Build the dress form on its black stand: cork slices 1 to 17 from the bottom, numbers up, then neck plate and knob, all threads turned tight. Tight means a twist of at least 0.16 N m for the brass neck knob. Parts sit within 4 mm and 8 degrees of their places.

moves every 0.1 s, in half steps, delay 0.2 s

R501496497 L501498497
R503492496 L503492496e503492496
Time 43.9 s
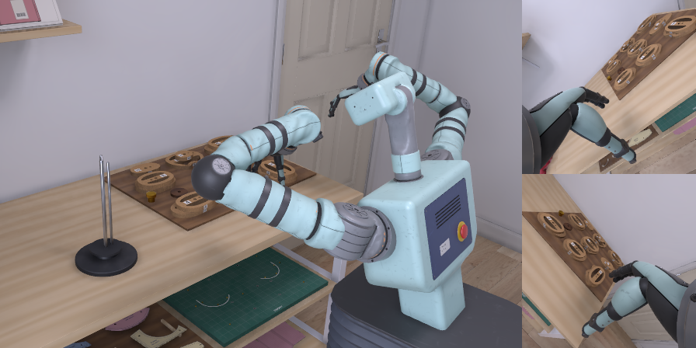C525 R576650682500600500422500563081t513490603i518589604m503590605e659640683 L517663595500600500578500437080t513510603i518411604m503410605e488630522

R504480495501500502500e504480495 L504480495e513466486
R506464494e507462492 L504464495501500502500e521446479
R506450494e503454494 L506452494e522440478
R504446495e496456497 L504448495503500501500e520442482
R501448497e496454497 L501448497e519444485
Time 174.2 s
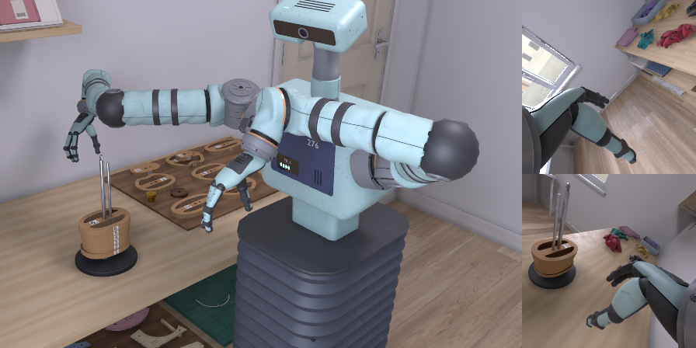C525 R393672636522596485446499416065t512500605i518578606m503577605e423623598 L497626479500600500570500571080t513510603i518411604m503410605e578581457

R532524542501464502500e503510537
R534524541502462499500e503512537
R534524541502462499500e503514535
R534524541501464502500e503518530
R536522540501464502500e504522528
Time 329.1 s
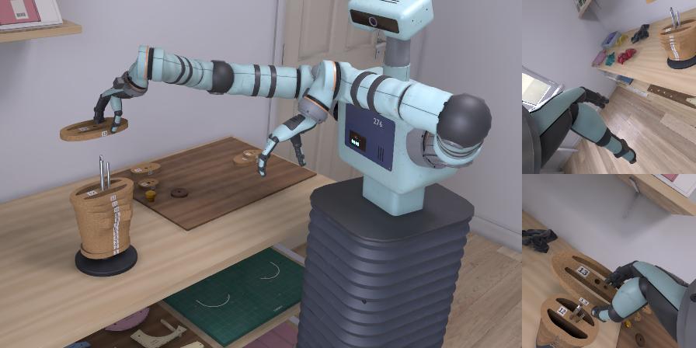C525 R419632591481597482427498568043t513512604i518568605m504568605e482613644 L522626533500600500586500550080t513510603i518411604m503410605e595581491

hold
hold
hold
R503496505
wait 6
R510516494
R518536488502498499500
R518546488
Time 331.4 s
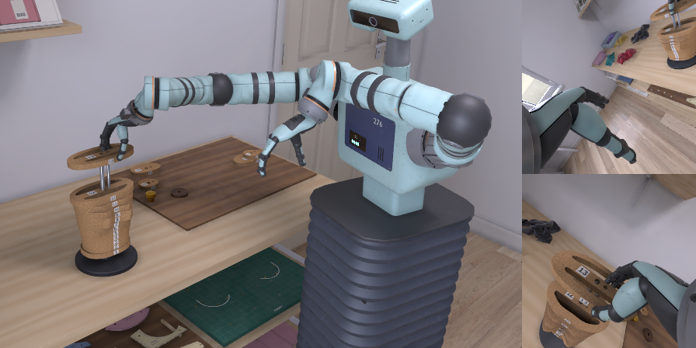C525 R422649589482597483426498567043t513512604i518568605m504568605e482622646 L522626533500600500586500550080t513510603i518411604m503410605e595581491

R502502499
R502504499
R503504501
hold
hold
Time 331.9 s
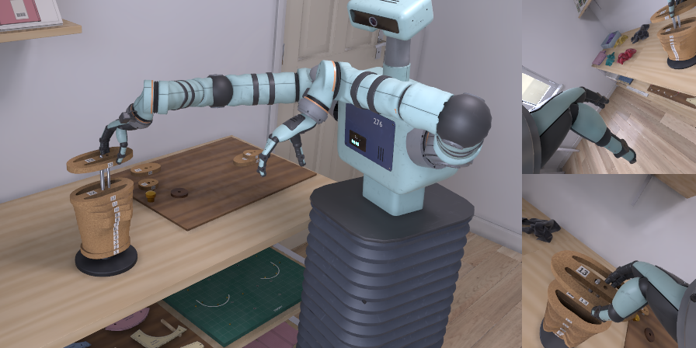C525 R422651588482597483426498567043t513512604i519568605m504568605e482623646 L522626533500600500586500550080t513510603i518411604m503410605e595581491

hold
R503508501
R503520501502500499500
R504536503
R504550503
R503554501
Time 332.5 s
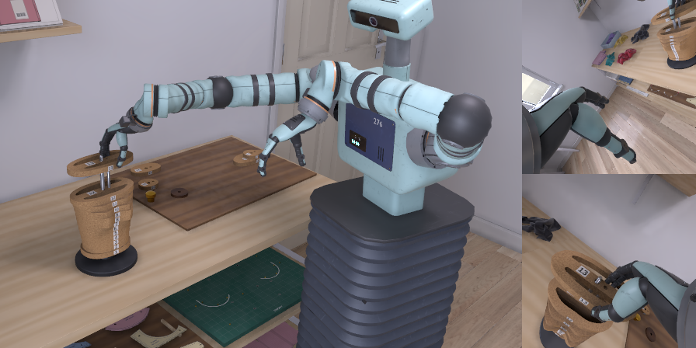C525 R422654588482597483426498567043t513512604i519568605m504568604e482625646 L522626533500600500586500550080t513510603i518411604m503410605e595581491

R501552502
R502538503
R504522503t502517497i499491499m500494499
R503510501t501506500i500497500m500498500
R503502501t500499500i500501500m500501500
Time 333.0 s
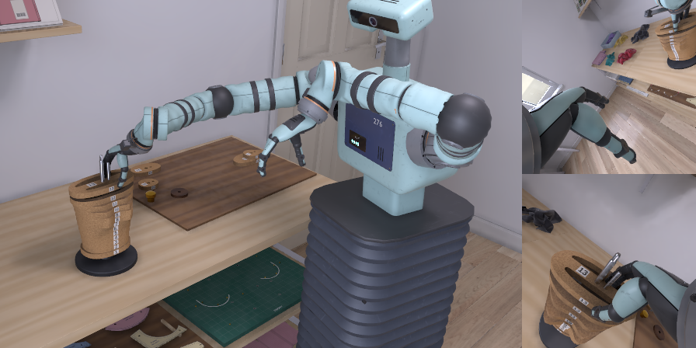C525 R422668588482597483426498567043t513512604i519567605m504568604e483631646 L522626533500600500586500550080t513510603i518411604m503410605e595581491

Rt500499500i500501500m500501500
Rt500498500i500502500m500502500
Rt500498500i500502500m500503500
R501498502t500494500i500504500m500506500
Rt500496500m500506500
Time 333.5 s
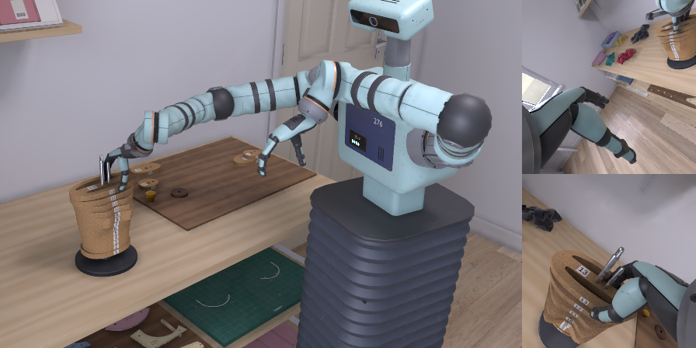C525 R422669588482597484426498567047t513510604i518570605m504569605e483632646 L522626533500600500586500550080t513510603i518411604m503410605e595581491

Ri500501500m499507500
Rm499506501e503514494
R501498502m499506501e509536488
Ri499500500m499506501e515550482
Re520552478
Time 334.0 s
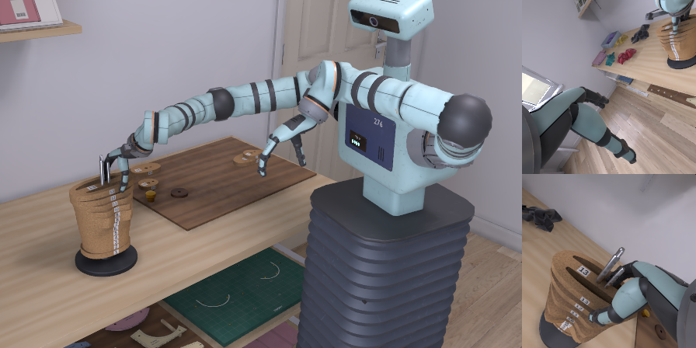C525 R422669588482597484426498567055t513506605i518573605m504573605e483633646 L522626533500600500586500550080t513510603i518411604m503410605e595581491

Rm500505500e522548474
Re524546473
R501500506e520538475
Re512520484
hold
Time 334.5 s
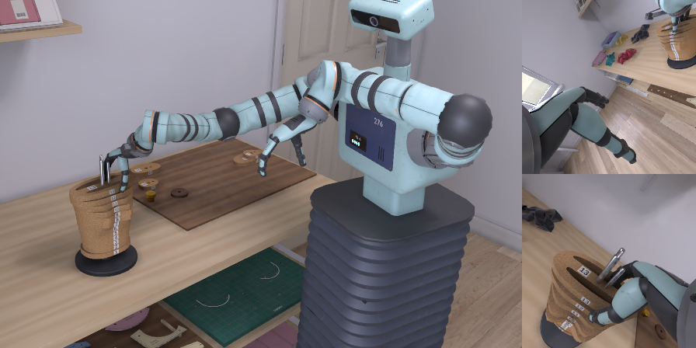C525 R422669588482597483426498567056t513505605i517573605m503575606e488646640 L522626533500600500586500550080t513510603i518411604m503410605e595581491

hold
hold
R499482507
R503464510
R519464522
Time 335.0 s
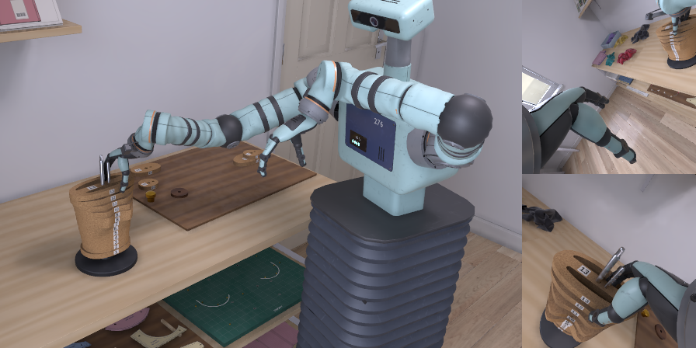C525 R422669588482597484426498567056t513505605i517573605m504575605e490649638 L522626533500600500586500550080t513510603i518411604m503410605e595581491

R537474537m500497500
R554482557m500494500
R568488572e545582511
R566494582502500499500e564588492
R559498590t500497500i500503500m500502500e568578483
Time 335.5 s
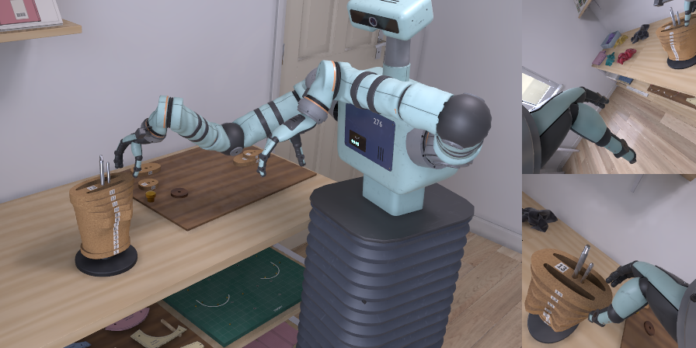C525 R431662598482597483426498567056t513505604i517573605m503575606e492656642 L522626533500600500586500550080t513510603i518411604m503410605e595581491

R551506595503502498500t500495500i500505500m500505500e561564491
R544514599505502497500e551552506
R533518601507502496500
R525522603e532534537
R521522603504502495500e530530538
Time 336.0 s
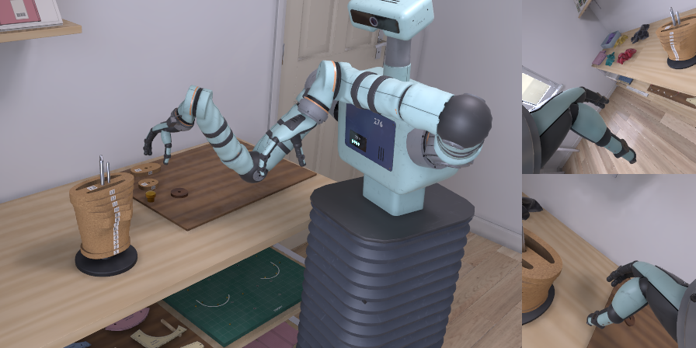C525 R445664623483597484426498567064t513501605i517577605m503578606e509676641 L522626533500600500586500550080t513510603i518411604m503410605e595581491

R520524601504500495500e529526536
R520524601504500495500e529524539
R520524601505502497500e526522552
R520522601505502497500e526518568
R520522601504502495500e527514577
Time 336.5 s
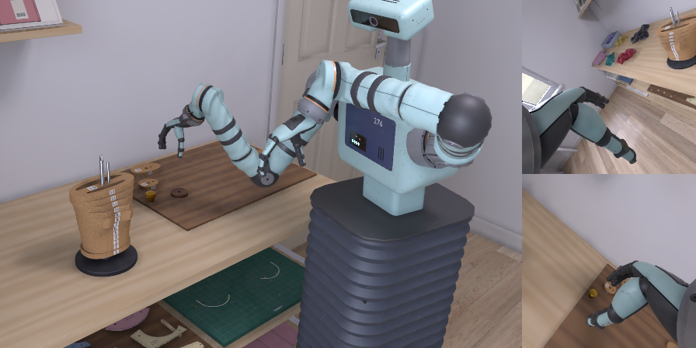C525 R450671651487598487426499567065t513501605i517578605m503578606e518685652 L522626533500600500586500550080t513510603i518411604m503410605e595581491

R520524601504502495500
R521524600
R525522598503500498500
R528522596505500497500e548498583
R535522595504500495500e557494585
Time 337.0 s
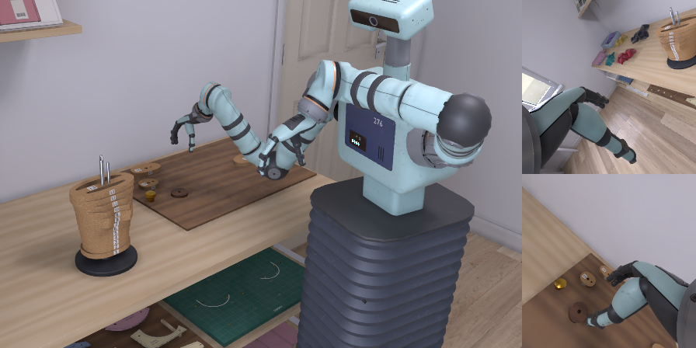C525 R454678676489599490427499568065t513501605i517578605m503578606e526689673 L522626534500600500586500550080t513510603i518411604m503410605e595581491

R541522594503500496500e566488585
R546522591503502498500e570486573
R551522588503502498500e573488558
R557522583503500496500e575488545
R561522581504500495500
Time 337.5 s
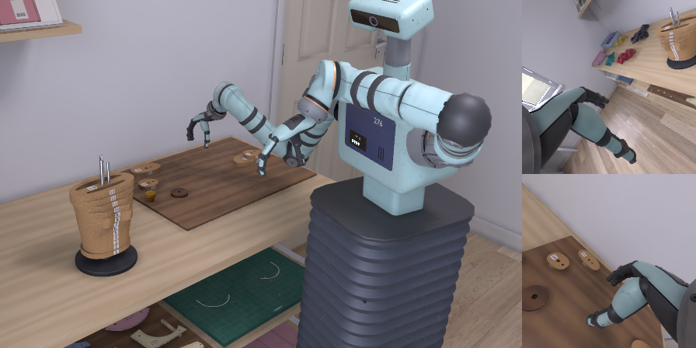C525 R465686705493600494427499568065t513501605i517578605m503578606e543687695 L522626534500600500586500550080t513510603i518411604m503410605e595581491

R566522578
R568522577503502498500
R568522577504502495500
R570522576
R570522576503500498500
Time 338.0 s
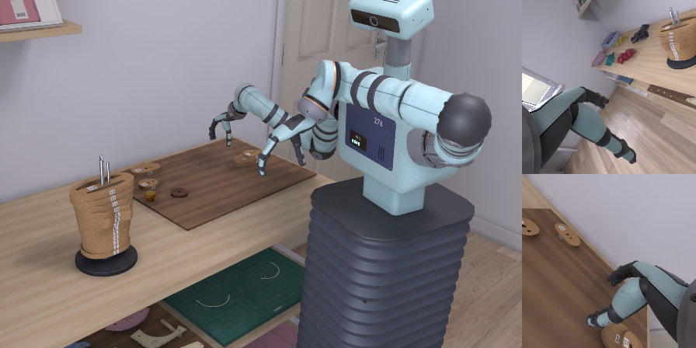C525 R483693727496600496427500569065t513501605i517578605m503578606e565683704 L522626534500600500586500550080t513510603i518411604m503410605e595581491

R568522577503500498500
R563522572503500496500
R557522565503500496500
R544522551503502498500
R531520540
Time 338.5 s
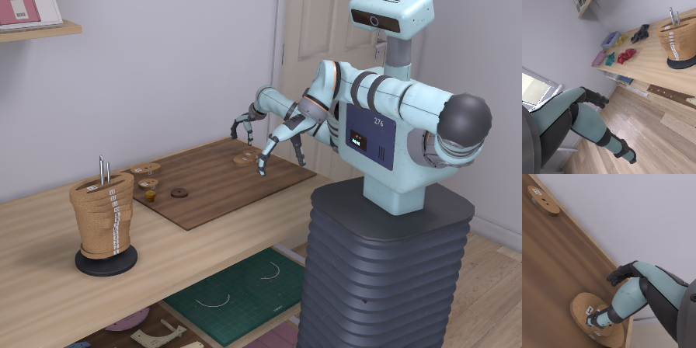C525 R500700748499600499427500568065t513501605i517578605m503578606e582678707 L522626534500600500586500550080t513510603i518411604m503410605e595581491

R521518534502500499500
R516518528
R511510517
hold
hold
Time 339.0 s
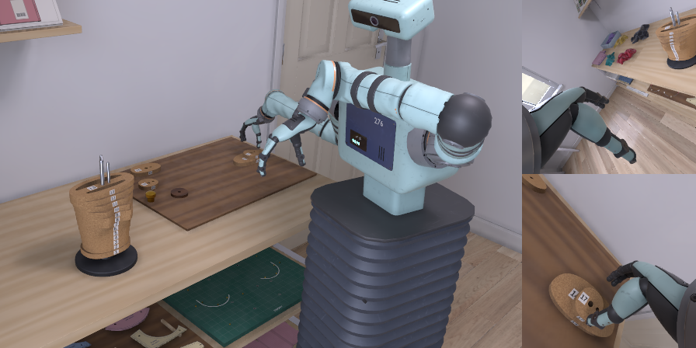C525 R507706758500600500427500569065t513501605i517578605m503578606e587676707 L522626534500600500586500550080t513510603i518411604m503410605e595581491

hold
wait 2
R499498498
R498498497
hold
R502496499
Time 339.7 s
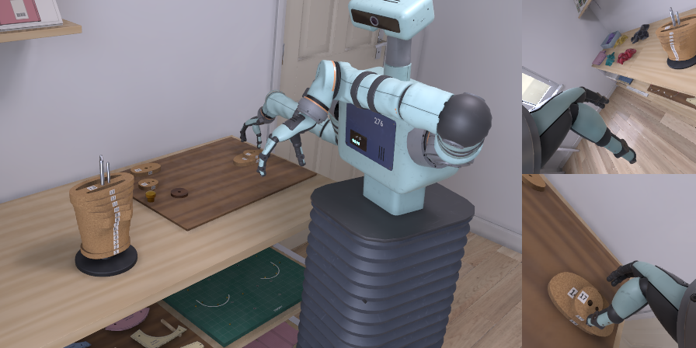C525 R507706758500600500427500569065t513501605i517578605m503578606e587676707 L522626534500600500586500550080t513510603i518411604m503410605e595581491

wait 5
R505516497500498500500
R507536496500494500500e501514481
R507536496
R503526498500498500500t500503500i500496500m500498500
R503520498i500498500m500499499
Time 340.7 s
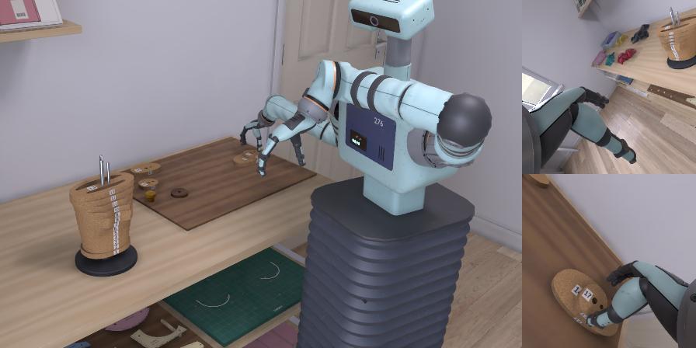C525 R508710757500600500426500567065t513501605i517578605m503578606e587677705 L522626534500600500586500550080t513510603i518411604m503410605e595581491

R502516499t500509501i500494501m500497500
R503508501t500501500i500499500m500499500
Rt500506500i500495500m500498500
R502496499t500498500i500501500
Rt500503500i500498500m500497500
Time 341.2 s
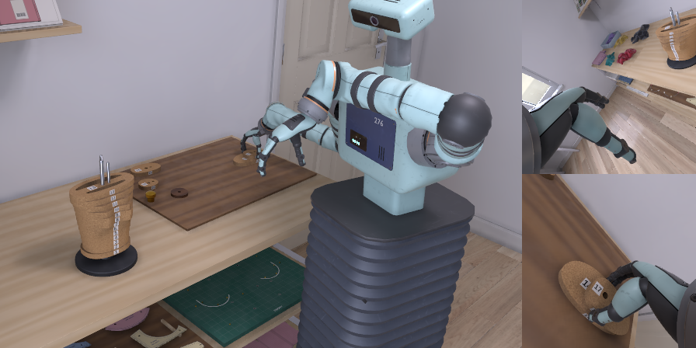C525 R508716757500600500425500567056t513506605i517573606m503576605e587679703 L522626534500600500586500550080t513510603i518411604m503410605e595581491

Rt500510500i500493500m500495500
Rt501517498i500488499m500494499
Rt501516498m500495499
Rt501517498i500487499m500494500
Ri500486499m500493500
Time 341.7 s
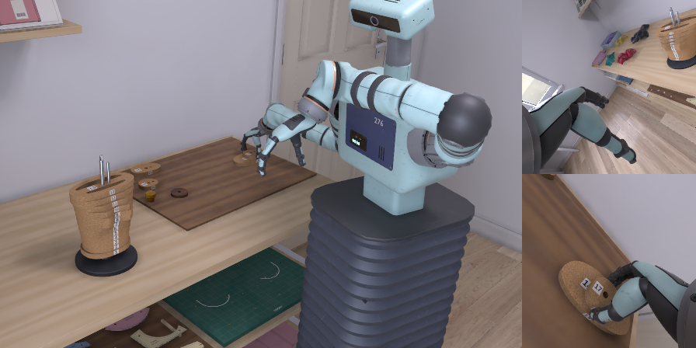C525 R508716757500600500425500567050t513509605i518571605m503572605e587679702 L522626534500600500586500550080t513510603i518411604m503410605e595581491

hold
Rt501518497m500494499
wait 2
R502472499
R498448497
R484448479
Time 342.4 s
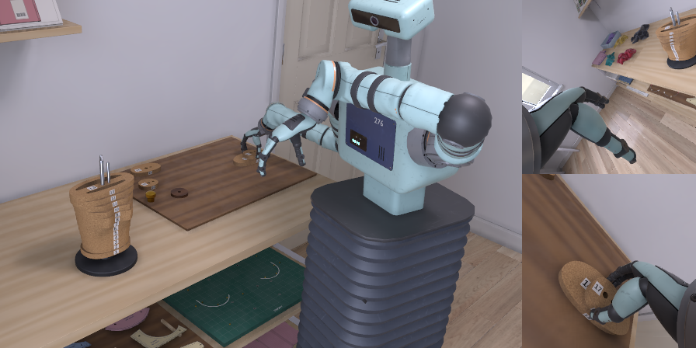C525 R508716757500600500425500567049t513509605i518570605m503570605e587679702 L522626534500600500586500550080t513510603i518411604m503410605e595581491

R468462458500502500500
R450478439
R437490428500502500500e451530482
R432496423
R433498421500502500500
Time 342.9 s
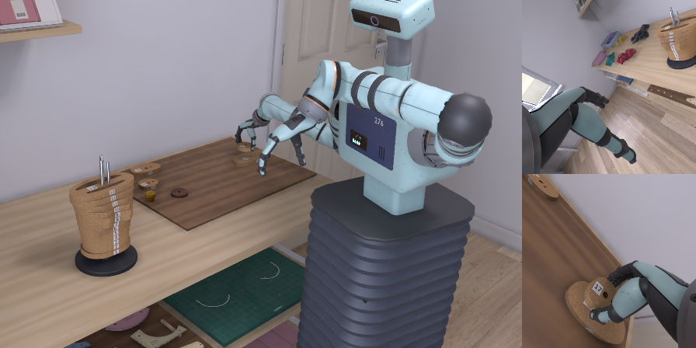C525 R501706749500600500426500567049t513509604i518570605m503570605e583679704 L522626534500600500586500550080t513510603i518411604m503410605e595581491

R435498420
R436496421
R434494422500502500500
R434496422
R434496422
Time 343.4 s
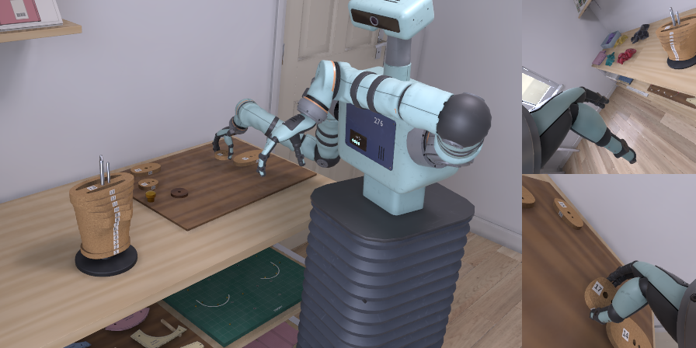C525 R482706727501600501427500568049t513509604i518570605m503570605e567687697 L522626534500600500586500550080t513510603i518411604m503410605e595581491

R438500425500502500500
R450512439
R464528456
R482544476t502518498i499487499
R496550493
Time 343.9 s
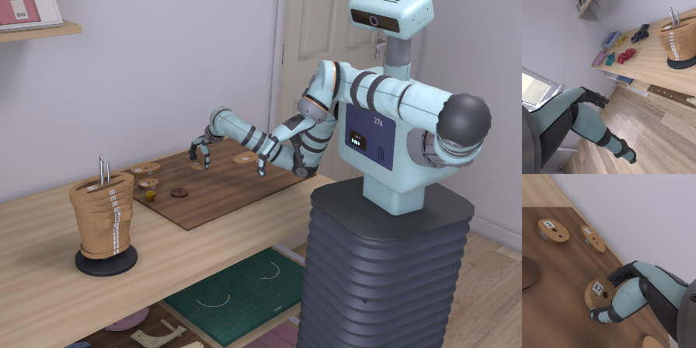C525 R464707707501600501429500570049t513509604i518570605m503570605e549692686 L522626533500600500586500550080t513510603i518411604m503410605e595581491

R503540501
R503524501t501514499i499490499m501496499e510498510
R503512501t500505500i500497500m500499500
R503504501t500499500i500501500m500501500
Rt500499500i500502500m500502500
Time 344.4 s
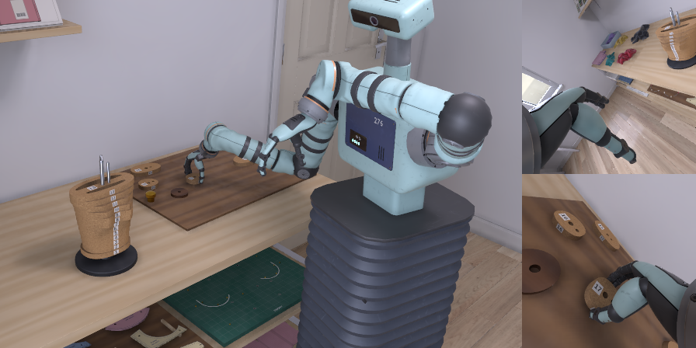C525 R462719704501600501428500570049t513508605i518570606m503570605e551692686 L522626534500600500586500550080t513510603i518411604m503410605e595581491

Rt500499500i500502500m500502500
Rt500498500i500502500m500503500
Rt500494500i500505500m500505500
Rt500494500i500506500m500505500
Ri500504500
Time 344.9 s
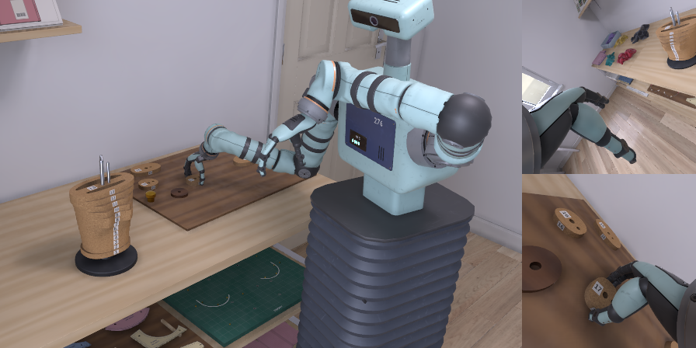C525 R462720704501600501428500570055t513506605i518573606m503573605e551692686 L522626534500600500586500550080t513510603i518411604m503410605e595581491

R502488499
R502466499
R504448503
R509440511
R520444523498500501500t500496500i500505500m500505500
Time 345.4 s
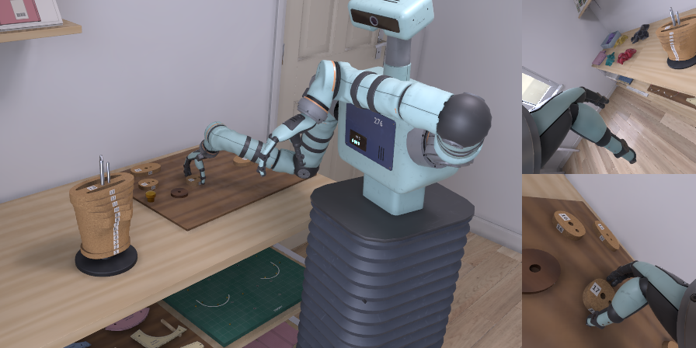C525 R462718704501600501428500570065t513500605i518578606m503578605e550692686 L522626534500600500586500550080t513510603i518411604m503410605e595581491

R541462546496500505500t500492499i500508499m500509500
R559480568493500508500e560490542
R568488581491498509500i500503500
R571488582490498508500
R571490582490498508500
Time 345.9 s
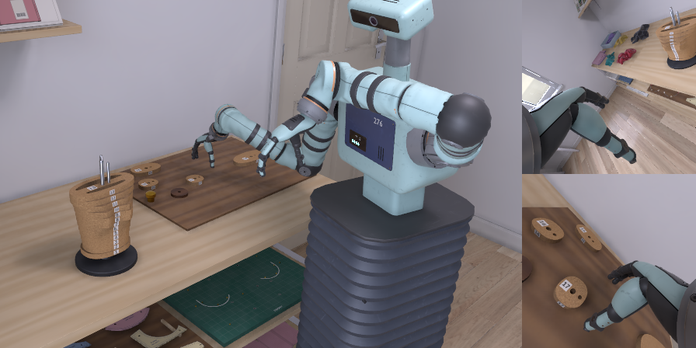C525 R470705714497600498428500570079t513494604i518585605m503585605e556691690 L522626533500600500586500550080t513510603i518411604m503410605e595581491

R568490581493500508500
R568490581493500508500
R570490580490498508500
R571490582490498508500
R567492579493500508500e542474518
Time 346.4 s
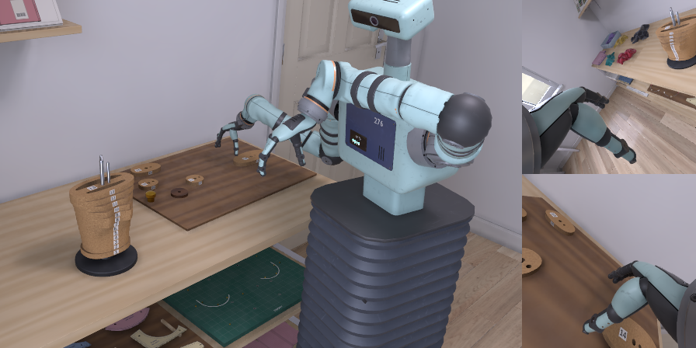C525 R488703736490599489427500569081t513492604i518586605m503587605e575684700 L522626534500600500586500550080t513510603i518411604m503410605e595581491

R559498570495500507500e531482510
R551506559496500505500e523486508
R539512545497500504500e514490504
R529518532e506496499
R524524526e502500499
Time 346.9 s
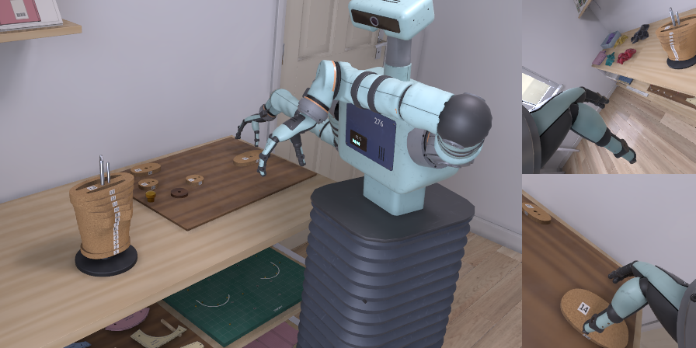C525 R505703756483597482426500568081t513492604i518586605m503587605e586677705 L522626534500600500586500550080t513510603i518411604m503410605e595581491

R518522520e499504498
R510510510500500500500
hold
hold
hold
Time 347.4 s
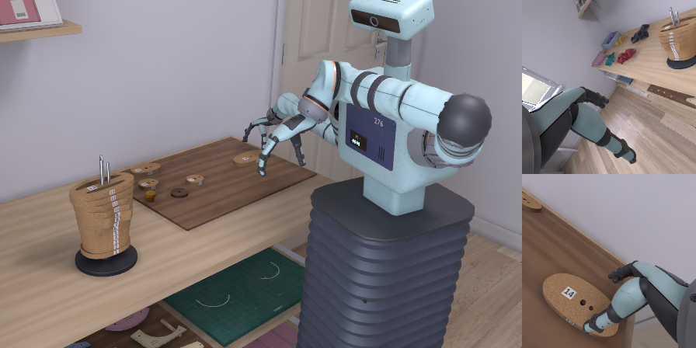C525 R510709763482597481426500568081t513492604i518586605m503587605e587677705 L522626534500600500586500550080t513510603i518411604m503410605e595581491

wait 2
R507518496
R510538494
R507536496
R505528497t500504501i500499500m500497500
R503520498t500505501i500499500m500499500
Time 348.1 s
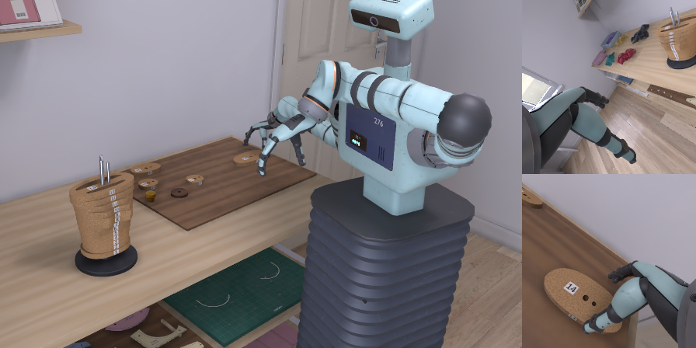C525 R511713762482597481426500568081t513492604i518586605m503587605e587679703 L522626534500600500586500550080t513510603i518411604m503410605e595581491

R502516499t500512502i500496501m500497500
R502508499t500501500i500498500m500499500
Rt500506501i500496501m500497500
Rt499496499i500499499m500499500
Rt500498499i500501499m500497500
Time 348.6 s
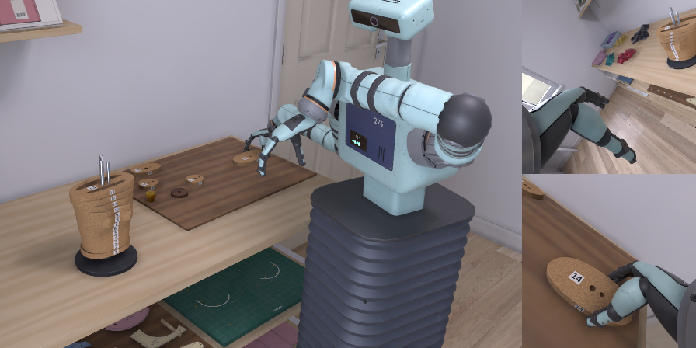C525 R511719762482597481426500568071t513500605i518583606m503584605e586680702 L522626534500600500586500550080t513510603i518411604m503410605e595581491

Rm500495500
Rt500499500i500502500m500495500
Rm500495500
Rm500495500
Rm500499500
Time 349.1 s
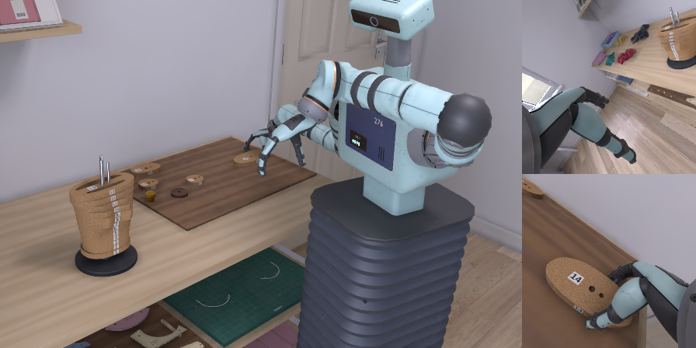C525 R511719762483597481426500568072t513497604i518583605m503580605e586680701 L522626534500600500586500550080t513510603i518411604m503410605e595581491

Rt500509501i500494501m500499500
Rt500518501i500489502m500496500
Rt501523501i500486502m500493500
Rm500491499
Ri499488501m500490499
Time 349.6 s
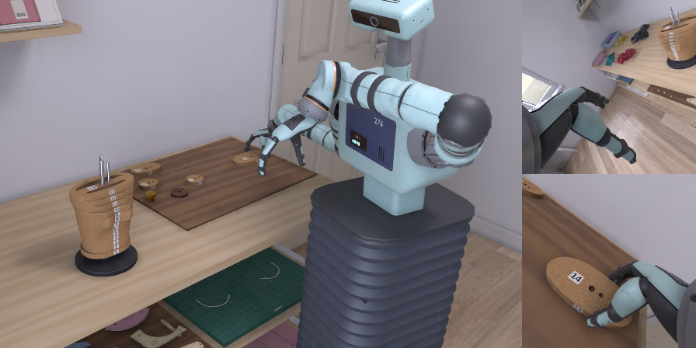C525 R511719762483597481426500568067t513500605i518580606m503578605e586680701 L522626534500600500586500550080t513510603i518411604m503410605e595581491

Rt500519500
hold
hold
R502472499
R500444500e510486513
R496432493e509484516
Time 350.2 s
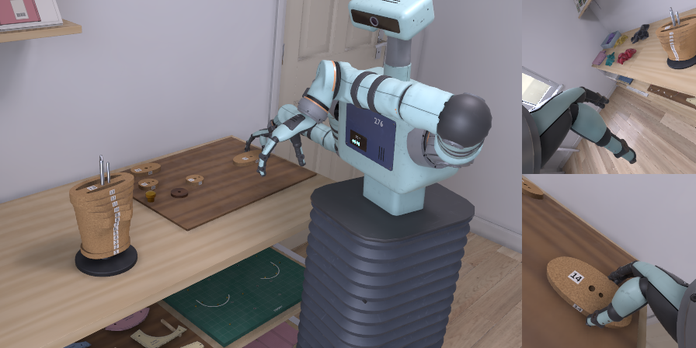C525 R511719762483597481426500568066t513500605i517579606m503578605e586680701 L522626534500600500586500550080t513510603i518411604m503410605e595581491

R488430482e507484517
R467438461e498492513
R446450441e485502506
R438454429e475506505
R434454427e468506509
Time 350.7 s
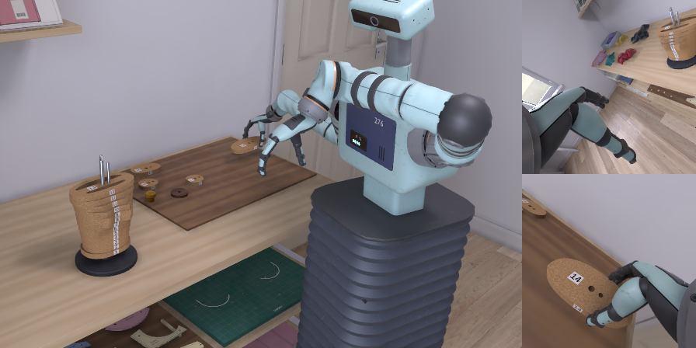C525 R507703757483597482426500568065t513500605i517579606m503578605e588677705 L522626534500600500586500550080t513510603i518411604m503410605e595581491

R434454427e461504512
R436454426e453502515
R437454428e447500516
R437454428e439498518
R437452428e432496517
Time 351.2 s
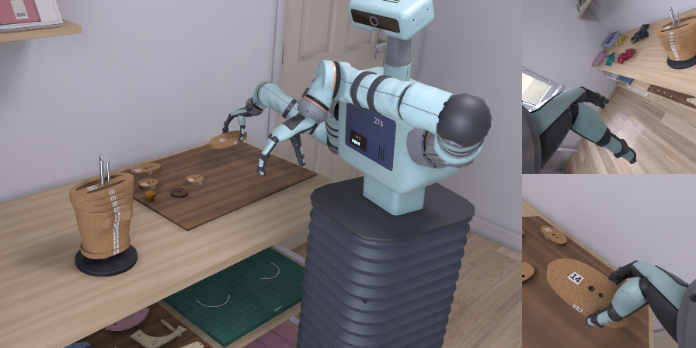C525 R489692737483597482427500568065t513500605i517579606m503578605e578678708 L522626534500600500586500550080t513510603i518411604m503410605e595581491

R437452428t499519500i500489501
R436454426498498501500
R438454425
R443452422
R446452420e412482498
